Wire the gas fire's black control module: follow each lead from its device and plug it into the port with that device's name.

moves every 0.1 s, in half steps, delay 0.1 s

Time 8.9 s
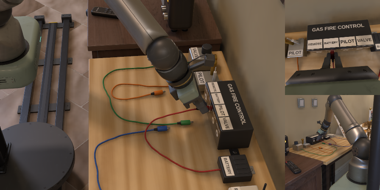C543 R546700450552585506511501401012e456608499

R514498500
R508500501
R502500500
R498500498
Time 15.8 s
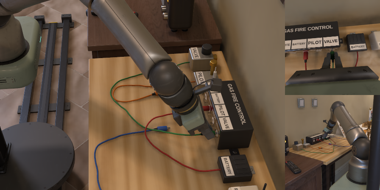C543 R548700427552586505511500401012e459620486

R521498502
R519498503
R521498502
R515498503
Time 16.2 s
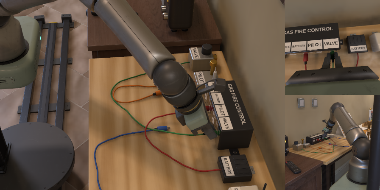C543 R549700427550586506511501401012e460622485

R509500503
R502500502
R498500500
hold
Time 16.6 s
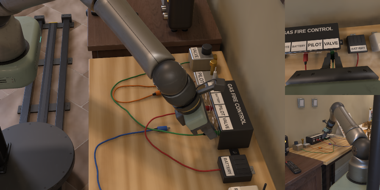C543 R549700427552585505511500401012e459620486

hold
R498500500500498500514
R500500502
hold
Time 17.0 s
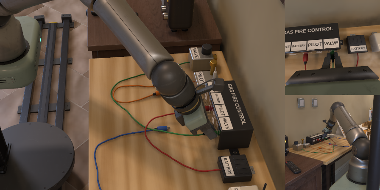C543 R549700427552585505511499401026e459620485

hold
hold
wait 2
R491486497
R481472497
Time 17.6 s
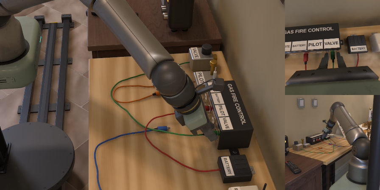C543 R548698427552585506511500401026e458619486

R465462500
R452462504
R433476512500500502500
R416496519
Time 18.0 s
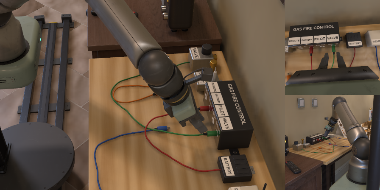C543 R535692429552585506511500401026e452609489

R409506524500498502500
R411508524500498502500
R421510522
R430508519
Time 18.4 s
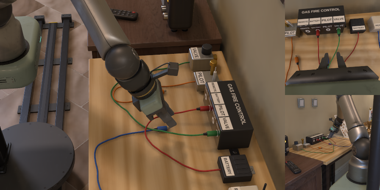C543 R519694434551586506512500401026e441597492

R442506514
R455504512500500502500
R469504510
R479502506
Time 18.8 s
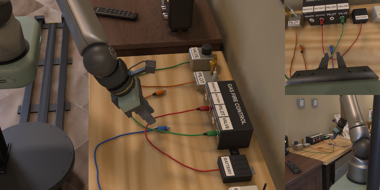C543 R508695437551586506512500401026e435592494

R489500504
hold
hold
hold
hold
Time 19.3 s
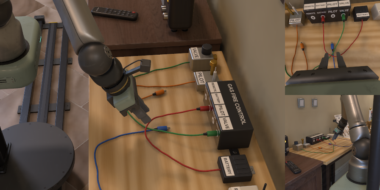C543 R507695437551586506512500401026e434591494

R516504501500498500497
R536506506
R553510511
R559510512500498500500
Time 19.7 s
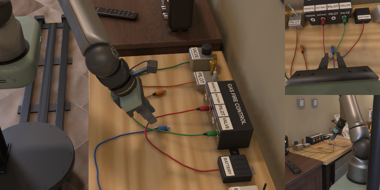C543 R514696438550586507513500401026e439594494

R556520508
R546530508
R523540502
R499544496
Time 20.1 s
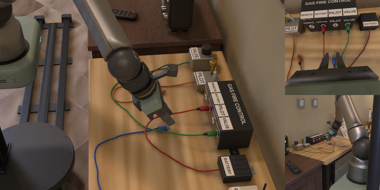C543 R523702440550586507514500401023e445600492

R482534493
R475520494
R475512494
R481508495
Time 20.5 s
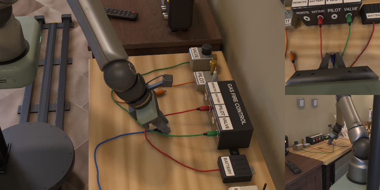C543 R518708438550586507514500401023e444601489

R490506500
hold
hold
R500502500500500502477
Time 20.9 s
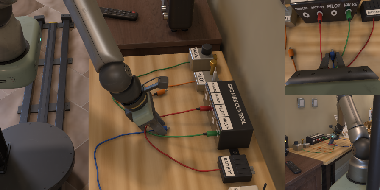C543 R517708438551586507514500401021e444601489

hold
hold
hold
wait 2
R511486502
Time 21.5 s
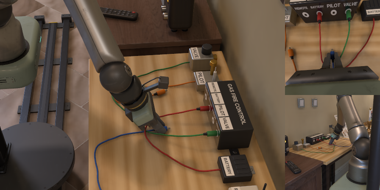C543 R517708438550586507514500401013e444601489

R521470504
R534450506
R543442511500502498500
R546452543500504500500
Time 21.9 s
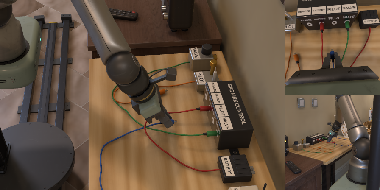C543 R525697441550586507513500401013e445599493

R543470572
R539490582
R534502575500502500500
R536514556
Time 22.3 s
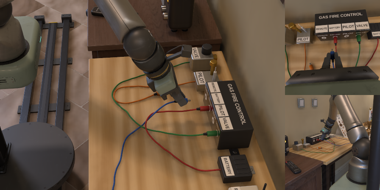C543 R534695458550586506511500401013e446596503

R537522534
R531522515
R523514506500500498500
R511508502
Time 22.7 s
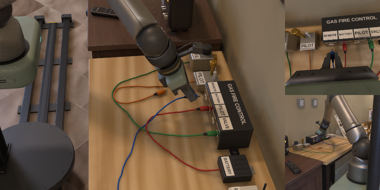C543 R540699461550586506511500401013e451600505

hold
hold
hold
R506500501
R514500501
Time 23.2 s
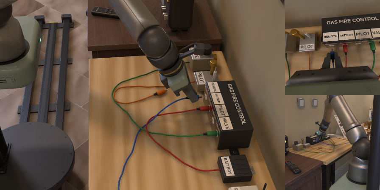C543 R540700461551586505511500401013e451600505

R519500503
R517500503
R516500501
R519500503
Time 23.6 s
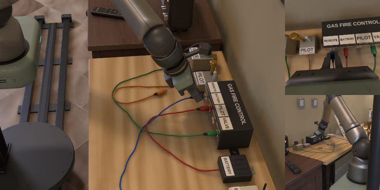C543 R544700461550587506511500401013e453602505

R523498502
R523498502
R525498502
R523498502
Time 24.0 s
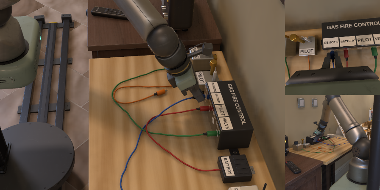C543 R545700461549587506511500401013e455604506

R514498501
R508500501
R502500500
R498500498
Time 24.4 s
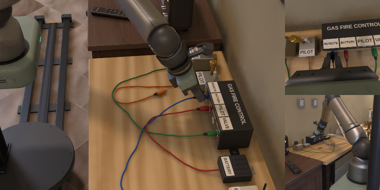C543 R545700461550586506511500401013e454603506

R496500499
hold
hold
R498500500500500502513
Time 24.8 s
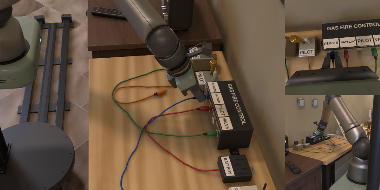C543 R545700461551586505511500401013e454603505

hold
hold
hold
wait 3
R494488499
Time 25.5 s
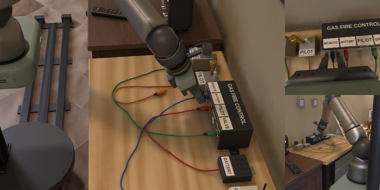C543 R545700461550586506511500401026e454603505

R484474499
R469462499500496500500
R456462502500490500500
R439476509498482502500
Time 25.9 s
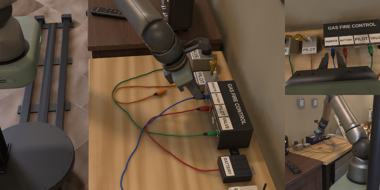C543 R539693461550586507514500401026e448597506

R426494519499472504500
R421506522501468504500
R420508520500470502500
R427508521500476502500
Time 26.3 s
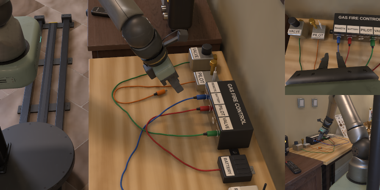C543 R522693466546587517536499407026e438590505

R434508520500484502500
R446508514500492502500
R457504510
R469504508
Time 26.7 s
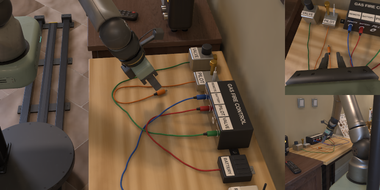C543 R509694469544588520543500410026e432586505

R478502504
R490502502
hold
hold
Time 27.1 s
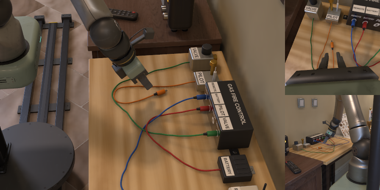C543 R506695470543588520543500409026e430585505

hold
hold
R511512506500498500500
R524524512500496500500
R533536516500496500500
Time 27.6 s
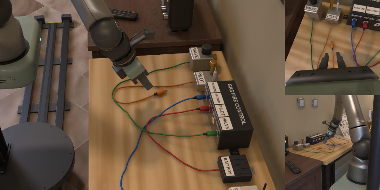C543 R509697471543588521544500410026e433587505

R535540516
R531538513500498500500
R522534512
R514526508
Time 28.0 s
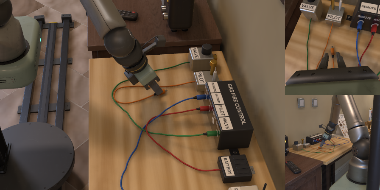C543 R516706474542588522545500411026e440592503

R509520505
R504510501
hold
hold
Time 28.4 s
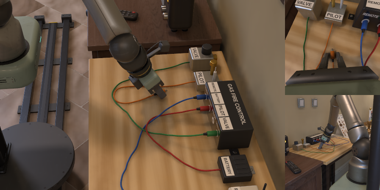C543 R517708475543588522545500411026e441593502

R500502500500500500474
hold
hold
hold
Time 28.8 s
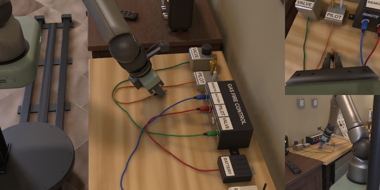C543 R517708475543588522545500411012e441593502

hold
hold
R500486500
R500468500
R502448498500506500500
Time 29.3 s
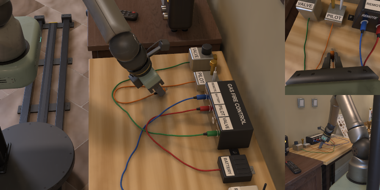C543 R517705475543588522545500411012e440592503

R508440486500514500500
R521452460500520500500
R536474431500526502500
R544490415500528500500
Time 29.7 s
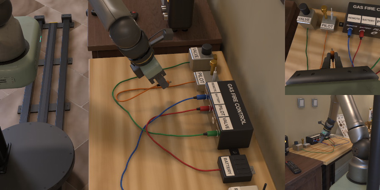C543 R523695464545588514529501404012e439591505

R545498413500528498500
R545500411500526498500
R546502415498522498500
R542504426
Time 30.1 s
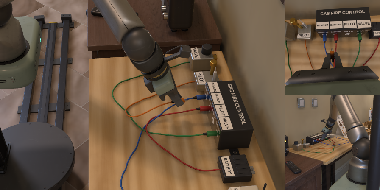C543 R531695447547588506513500401012e448599500

R540508440500504500500
R540514462
R538520483
R530518497
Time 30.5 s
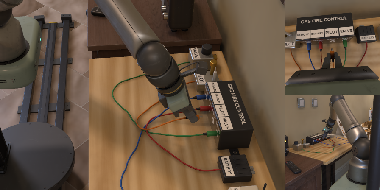C543 R540698438547588506511500401012e455609494

R518514501
R509506503
hold
hold
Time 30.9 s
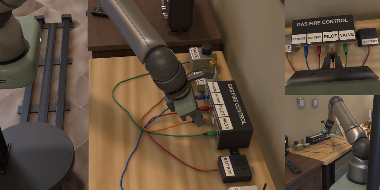C543 R542700438547588506511500401012e456611494

R500500500
R502500500
R506500501
R513500502
R516500501
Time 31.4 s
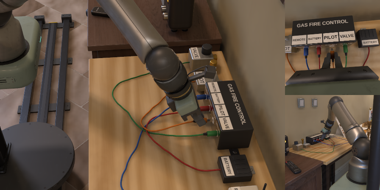C543 R544700438547588506511500401012e457612494

R516500501
R517500503
R519500503
R523498502
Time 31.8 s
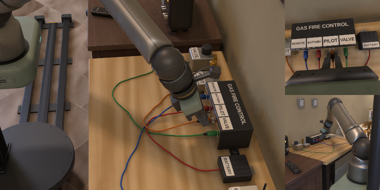C543 R546700438546588506511501401012e459614493

R523498502
R525498504
R521498502
R514498501
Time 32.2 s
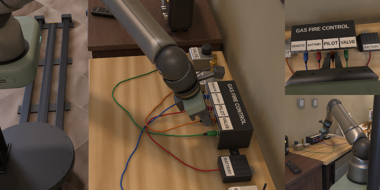C543 R547700438545589506511501401012e460616493

R508500501
R502500500
R498500500
hold
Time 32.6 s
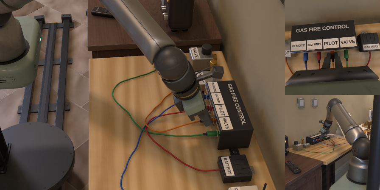C543 R547700438547588505511500401012e459614493

R498500500
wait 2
R498500500500500500514
R500500500
hold
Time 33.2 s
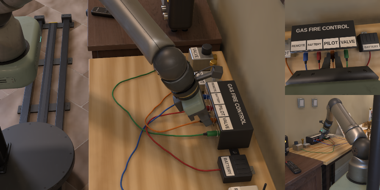C543 R547700438548588505511500401026e459614493

hold
hold
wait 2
R492484499
R481466497
